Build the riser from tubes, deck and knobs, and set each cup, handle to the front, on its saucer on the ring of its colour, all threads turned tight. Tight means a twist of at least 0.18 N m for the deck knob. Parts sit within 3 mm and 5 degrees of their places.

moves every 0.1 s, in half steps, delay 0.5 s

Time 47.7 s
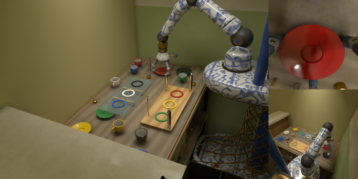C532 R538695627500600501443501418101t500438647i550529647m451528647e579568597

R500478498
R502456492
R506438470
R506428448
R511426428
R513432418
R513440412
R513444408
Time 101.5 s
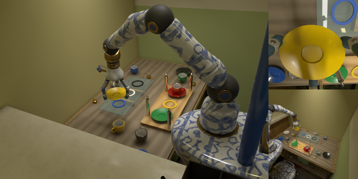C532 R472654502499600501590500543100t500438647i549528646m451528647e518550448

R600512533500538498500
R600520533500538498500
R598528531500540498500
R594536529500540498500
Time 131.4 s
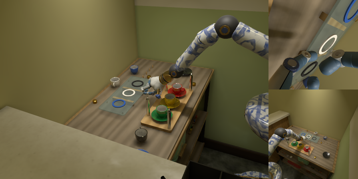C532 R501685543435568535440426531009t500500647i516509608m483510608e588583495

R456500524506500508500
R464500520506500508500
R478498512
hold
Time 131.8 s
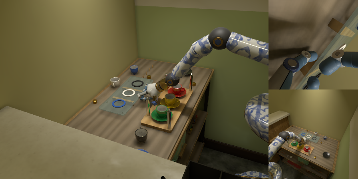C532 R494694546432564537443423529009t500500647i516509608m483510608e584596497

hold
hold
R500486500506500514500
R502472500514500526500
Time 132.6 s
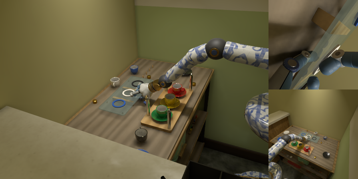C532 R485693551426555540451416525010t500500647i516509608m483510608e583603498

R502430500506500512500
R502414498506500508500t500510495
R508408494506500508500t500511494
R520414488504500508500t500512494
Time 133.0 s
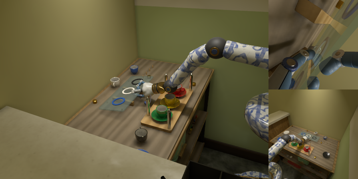C532 R485685551417533545470406514014t500493650i517510608m483510608e583602497

R542432476504500508500t500514493m500499500
R564450464t500515492i500498500m500498500
R576472459502500506500t500516491
R580490457t500517491i500498500
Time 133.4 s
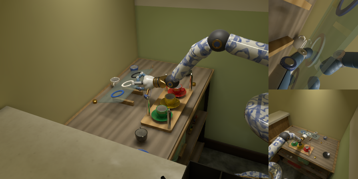C532 R486668551415526546477403511016t500491651i517511609m483510608e585590496

R582502455502500504500t500517490
R584506453t500517490m500499500
R584508453502500504500t500518490
R584510455504500504500t500518490
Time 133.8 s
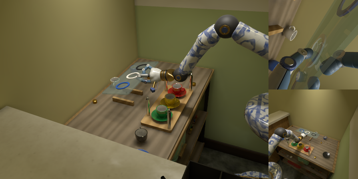C532 R498657544414521546481402509014t500493650i517510608m483510608e591575493

R584510455504500504500t500518490
R582510455502500504500
R582510455502500504500
R578510457502500504500t500512492
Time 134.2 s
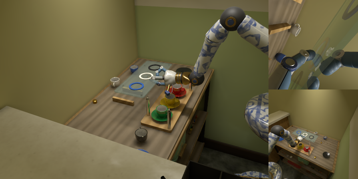C532 R516658534414519546483402509011t500498647i517510608m483509608e594569491

R562508464502500504500t500511492
R544506474i500499501
R524504486t500510493
Rt500509493m500500501
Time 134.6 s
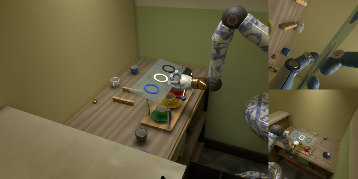C532 R534660524413517546484401507012t500504645i516509607m484509608e595568491

Rt500508494i501499502
Rt500508494
Rt500508494
hold
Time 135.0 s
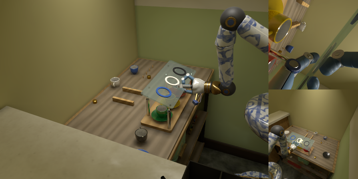C532 R544661518413516547486401507012t500504645i516509607m484509608e593570492

Rt500509494m499499501
hold
hold
Ri500500501
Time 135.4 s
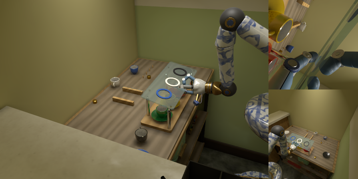C532 R544661518413516547486401507010t500501646i517509608m484510608e593570492

R498502500502500504500
R496506502
R496508502502498504500t500511493
R500508500
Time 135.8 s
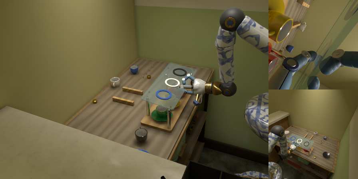C532 R544661518413516547486401507010t500499647i517509609m484510608e593570492

R500508500
R498506500i501499500
R496504502t500512493
R496502502
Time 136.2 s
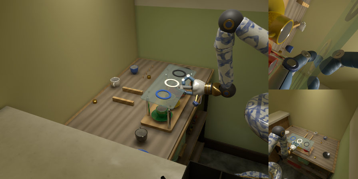C532 R544663518412514546487401506010t500499647i516510609m483510609e592573492

R496502502m499498500
R494502504i501497500
Rm499497500
R496504502
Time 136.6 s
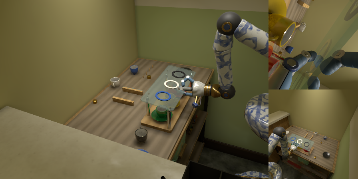C532 R543664518412513546488401506011t500499647i517511608m483511608e591575493

R496504502m499496501
R494506504500500500500i501496501
R494508504498500498500
R496510504498500494500i501495501m499495501
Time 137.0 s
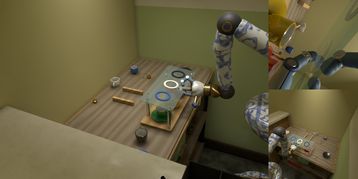C532 R543664519412514546487401506011t500500646i517511608m483511608e591575493

R496512502496500492500
R498514502494500490500t500510494
R498500502500500502500i501494501m499494502
R496500502504500506500
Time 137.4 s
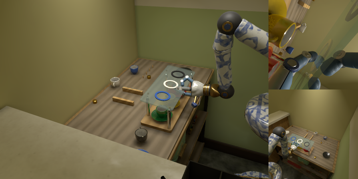C532 R542665519412515546486401507011t500501646i517511608m483511608e591574493

Ri501494501m499494501
Rt500510494
hold
Rm500498500
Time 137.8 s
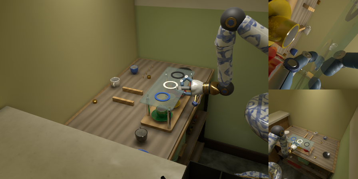C532 R542665519413521545481402509010t500500647i517511608m483511608e593570492

Rm501500500
R500500500498500496500i501499500m501501500
R502510500492502488500i501500500
R504516498490502486500m500501499
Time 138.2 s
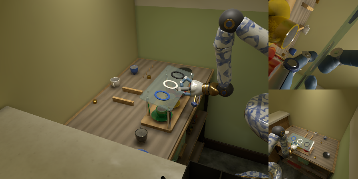C532 R542665519413520545482402508009t500500647i517506609m482506609e592572492

R504514500494500490500i500501500m500502499
R500508500498500494500m500502499
R500504500494500488500i499501500
R498502500490500482500
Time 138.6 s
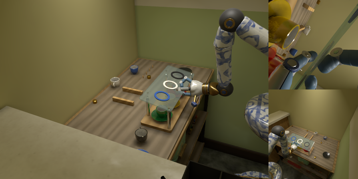C532 R542667519414525545478403511009t500500647i517507609m483507609e593570492

R498500502488502476500
R498500502486502474500t500508495
R500500500486500474500t500506496
R500500500486500474500t500504497i500501500
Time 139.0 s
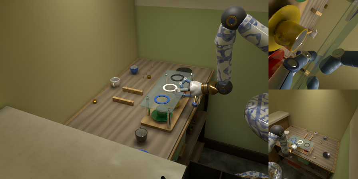C532 R542670519417534544470406516010t500501646i517509608m483509608e595567491

R498500500486500476500t500503498i500501500
R498500500490500480500t500502499
R500500500494500488500t500501500
hold
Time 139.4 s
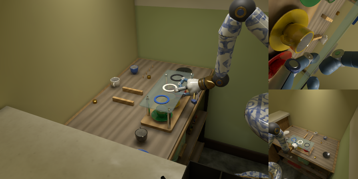C532 R542671519425553540453415525013t500506644i517509608m483509608e602558487

Rt500499501
Rt500498501
Rt500497501
Rt500497502
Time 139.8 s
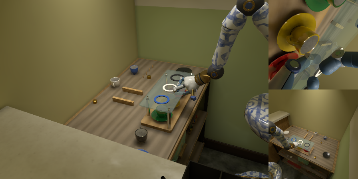C532 R542671519433565536442424530014t500507643i517510608m483509608e606553484

Rt500496502
Rt500496502
hold
hold
R516500492500500498500
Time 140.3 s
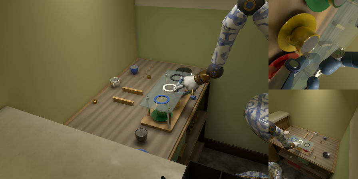C532 R542671519434565536442424531012t500503645i517510609m483509608e606553484

R534498482
R552498472498500496500t500501500
R562496466496500494500
R556486470494500490500
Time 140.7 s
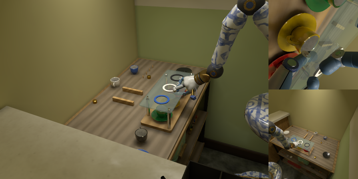C532 R542671519434566536442425531010t500499647i517510609m483509608e606553484

R542474478490500482500
R520454490482500466500
R504434498474500452500
R496418502468500442500
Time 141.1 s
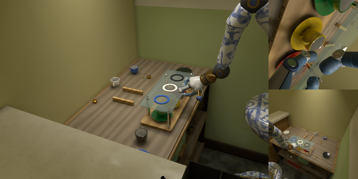C532 R552671514436568535440427532010t500500647i517510609m483509608e609549482

R494412504466500436500
R492424504470500444500
R494444504478500458500
R496468504486500476500
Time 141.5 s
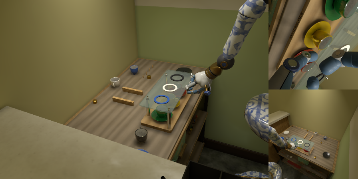C532 R558662511453584526425447539010t500500647i517510609m483509608e624539475

R498488502
hold
hold
R500500500
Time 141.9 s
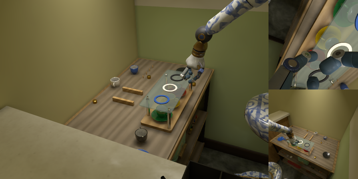C532 R559647511490599507412488546010t500500647i517510609m483509608e624539473

Rt500493503i501501506m499501507
Rt500470508i511506525m489507526
Rt500444507i534519538m467520538
Rt500435500i549528531m451528531
Rt500446493i544525515m456525515
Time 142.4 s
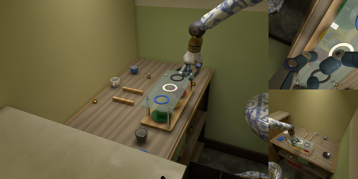C532 R559645511494600504412493547010t500500647i517510609m483509608e622539474

Rt500467491
Ri511506498m489506498
Rt500494498i503502499m497502499
hold
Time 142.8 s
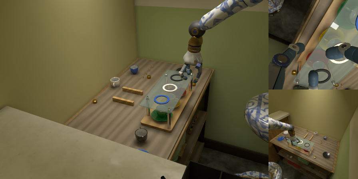C532 R559645511494600504412493547084t500451655i544525645m456526645e622539474

B502500500
B507501500
B514501500
B520502500
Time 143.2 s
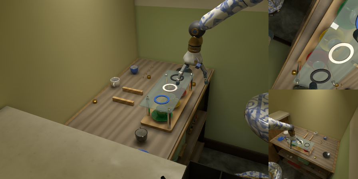C532 R559645511494600504412493547142t500418646i571540647m429541647e622539474

B526503500
B531503500
B535503500
B538504500
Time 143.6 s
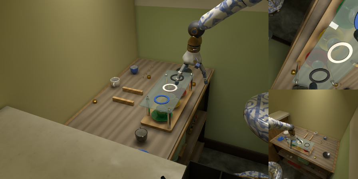C532 R556645512494600504412492547142t500418647i571541647m429541647e620539475

B541504500
B543504500
B544504500
B544505500
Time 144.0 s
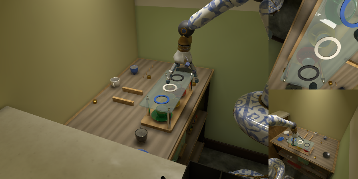C532 R544645517494600504412493547142t500418647i571541647m429541647e607539480

B542505500
B540504500
B537503500
B534503500
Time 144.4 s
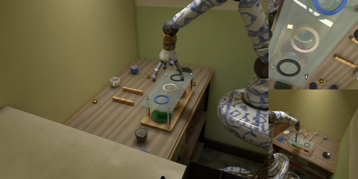C532 R527645524494600504412493547142t500418647i571541647m429541647e590539487

B529503500
B523503500
B517502500
B511501500
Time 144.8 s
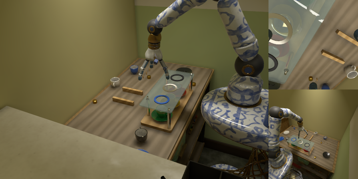C532 R510645531494600504412493547142t500418647i571541647m429541647e574539494

hold
hold
hold
hold
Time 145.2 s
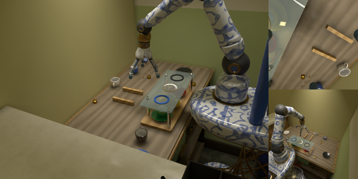C532 R500645535494600504412493547142t500418647i571541647m429541647e564539498

hold
R502502510t500505500i496497500m504498500
R504506520t500511500i491495500m509495500
R504512532500496500500t500511500i490494500m510494500
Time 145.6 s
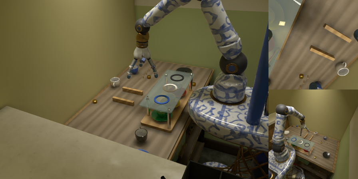C532 R499645535494600504412493547142t500418647i571541647m429541647e563539499

R506516540500494500500t500510500i490495500m509495500
R508520550500490498500t500507500i490495500m509495500
R510524556500486498500t500506500i490495500m509495500
R510526560500486498500t500505500i490494500m509495500
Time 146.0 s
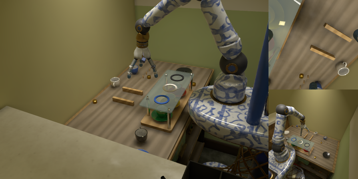C532 R500646537494600504412493547138t500423647i567538647m433539647e562540500

R512526560502486498500t500506500i490494500m509494500
R510526560502484498500t500507500i490494500m509494500
R510526562500484498500t500508500i490494500m510494500
R510528562500486498500t500508500i490494500m510495500
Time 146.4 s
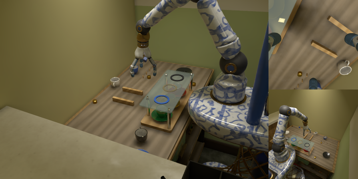C532 R501651548495600503408494540112t500434647i554532647m445532647e559543506

R510528560500486500500t500508500i490494500m510494500
R510528560502484500500t500508500i490494500m510494500
R512528560502484498500t500508500i489494500m511494500
R510528560500486498500t500510500i495497500m510494500
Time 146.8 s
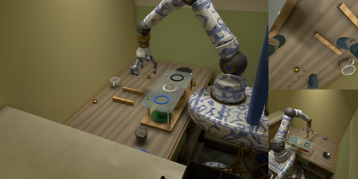C532 R504656561496600503404496529090t500442647i543525647m455525647e556548515

R510528560500486498500t500512500i495497500m505497500
R510528560500484500500t500513500i497498500m504498500
R510528558500484500500t500509499i499499499m502499499
R510530560502486498500t500504498i493496498m507496498
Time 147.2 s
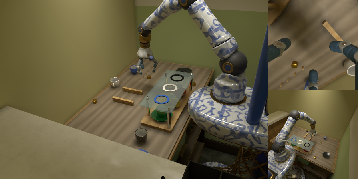C532 R506663574497600502402497518066t500451647i531518647m467519647e555555524

R510530560502486498500t500503500i499499500m501499500
R510532558500484498500t500503499i497498499m503498499
R510532558500484500500t500508498i493496497m507496497
R510532556500486500500t500501500i502501500m498501500
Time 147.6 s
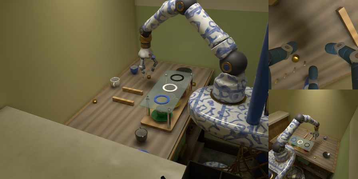C532 R508669587499600501400498506048t500465647i527516647m473516647e554564534

R510532554500488500500t500500501i503502501m497502501
R508532546502490500500
R506528536502492500500
R504522522
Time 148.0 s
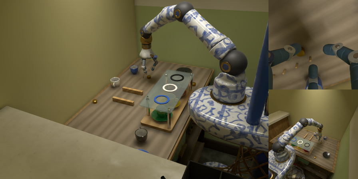C532 R510676600500600501400500494039t500470646i523513645m477513645e554575543

R502518514
R500510506
hold
hold
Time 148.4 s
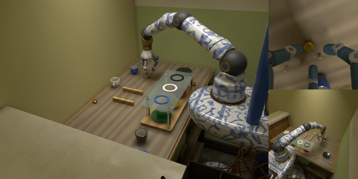C532 R512683610501600500401501486043t500470647i525515646m475515646e554587549

hold
hold
R500512500t500502500i499500500m501500500
R500526500t500504499i495497499m505497499
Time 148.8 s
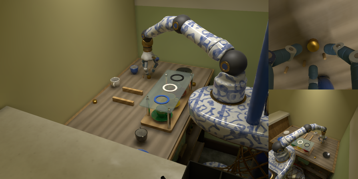C532 R512685612501600501401501486043t500470647i526515646m474515646e554590550

R502538500t500502500i499499500m501499500
R502540500t500502500i499499500m502499500
R500532500t500506499i493496498m507496498
R500524500t500504501i497498501m503498501
R500512500t500508501i493496501m507496501
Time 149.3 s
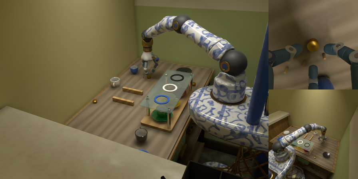C532 R512687612500600501401501486043t500471647i525515646m475515646e553591550

Rt500501500i500500501m501500500
Rt500509497i490494496m510494496
Rt500514493i483490491m517490491
Rt500512496i486492494m513492494
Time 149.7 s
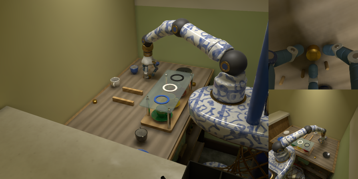C532 R512695612500600501401501486032t500475646i521512645m479512645e553596551

hold
R500496500t500511496i487493494m513494494
R500478500500498498500t500511495i487492493
R504458496500496498500m514493493
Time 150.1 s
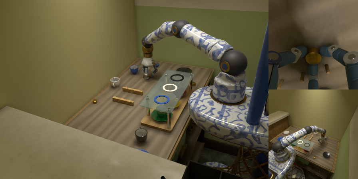C532 R512696612500600501401501486022t500480646i517510646m484509645e553596551

R516436486500486500500t500511495i486491493m514492493
R528420474500474500500t500512494i485491491m515491492
R542418460500464500500t500514493i483490490m517491491
R550424450498458500500m517490490
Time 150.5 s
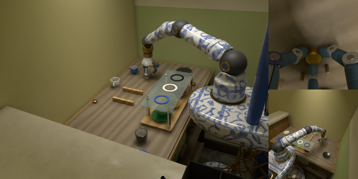C532 R512695612501600501401501486021t500481646i516510646m485509645e553595551

R560432442498456500500i483489490
R566438438498456498500m517491490
R568446434498456498500
R568452434498456498500
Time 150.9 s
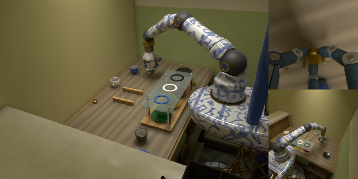C532 R517681608501600501404501472020t500482646i516509646m485509645e558577547

R572456433498456500500
R572460431498456500500
R574466431498456498500
R574470431498456498500
